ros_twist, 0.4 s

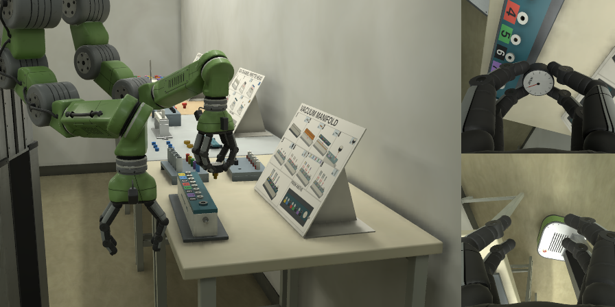R 367 -462 934, 0 0 -100, -96 -27 0, 68, tips 18 -42 146, 18 42 146, -18 42 146, -18 -42 147. L 492 -68 993, -1 1 -100, 78 62 0, 21, tips 18 19 146, 18 -19 146, -18 -18 146, -18 19 146. Base. Camera 634 -1548 1384, -7 97 -23, 100 7 0

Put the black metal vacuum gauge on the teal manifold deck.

right_twist: {linear: {x: 0.000, y: 0.000, z: 0.000}, angular: {x: 0.00, y: 0.00, z: 0.00}}
right_gripper: {position: 0.068}
right_thumb: {thumb_x: 0.000, thumb_y: 0.000, thumb_z: 0.000}
right_index: {index_x: 0.000, index_y: 0.000, index_z: 0.000}
right_middle: {middle_x: 0.000, middle_y: 0.000, middle_z: 0.000}
right_ring: {ring_x: 0.000, ring_y: 0.000, ring_z: 0.000}
left_twist: {linear: {x: -0.024, y: -0.222, z: 0.025}, angular: {x: 0.01, y: -0.01, z: -0.01}}
left_gripper: {position: 0.006}
left_thumb: {thumb_x: 0.000, thumb_y: 0.000, thumb_z: 0.000}
left_index: {index_x: 0.000, index_y: 0.000, index_z: 0.000}
left_middle: {middle_x: 0.000, middle_y: 0.000, middle_z: 0.000}
left_ring: {ring_x: 0.000, ring_y: 0.000, ring_z: 0.000}
cmd_vel: {linear: {x: 0.000, y: 0.000}, angular: {z: 0.000}}
